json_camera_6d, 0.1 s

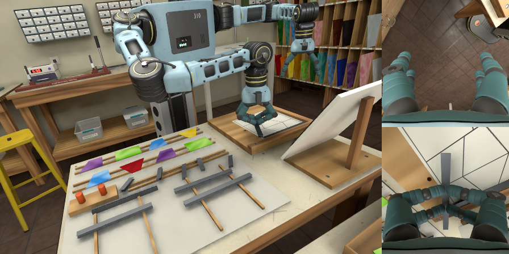R 210 -8 679, 12 89 43, 99 -7 -14, 0, tips 19 -7 109, 19 9 109, -19 9 109, -19 -8 109. L 456 -230 873, 13 89 44, -93 -5 37, 112, tips 19 66 131, 19 -66 131, -19 -66 131, -19 66 131. Base. Camera 1211, -13 -89 -43
{"right": {"position": [0.210, -0.008, 0.679], "rotation": [0.095, -0.446, 0.890, 0.988, -0.068, -0.140], "gripper": 0.000, "thumb": [0.019, -0.007, 0.109], "index": [0.019, 0.009, 0.109], "middle": [-0.019, 0.009, 0.109], "ring": [-0.019, -0.008, 0.109]}, "left": {"position": [0.456, -0.230, 0.873], "rotation": [-0.352, 0.452, -0.819, -0.927, -0.050, 0.371], "gripper": 0.112, "thumb": [0.019, 0.066, 0.131], "index": [0.019, -0.066, 0.131], "middle": [-0.019, -0.066, 0.131], "ring": [-0.019, 0.066, 0.131]}, "base": [0.000, 0.000, 0.000]}

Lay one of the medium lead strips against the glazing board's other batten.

{"right": {"position": [0.271, -0.036, 0.732], "rotation": [-0.202, -0.405, 0.892, 0.971, -0.203, 0.127], "gripper": 0.000, "thumb": [0.019, -0.005, 0.107], "index": [0.019, 0.004, 0.106], "middle": [-0.019, 0.005, 0.106], "ring": [-0.019, -0.004, 0.106]}, "left": {"position": [0.456, -0.230, 0.874], "rotation": [-0.352, 0.452, -0.820, -0.927, -0.050, 0.371], "gripper": 0.112, "thumb": [0.019, 0.066, 0.131], "index": [0.019, -0.066, 0.131], "middle": [-0.019, -0.066, 0.131], "ring": [-0.019, 0.066, 0.131]}, "base": [0.000, 0.000, 0.000]}
